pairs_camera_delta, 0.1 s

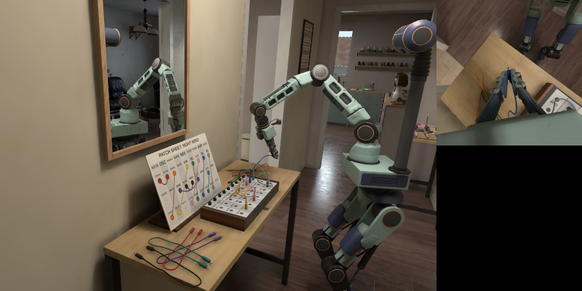R 306 46 1672, 38 80 45, 43 28 -86, 11. Base. Camera 1450, 3 -96 -28

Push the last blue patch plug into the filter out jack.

position x=-11 y=-8 z=-38 rotation rx=-4.0 ry=+1.6 rz=+8.4 grip=-11 | base forward=+0 left=+0 turn_left=+0.0
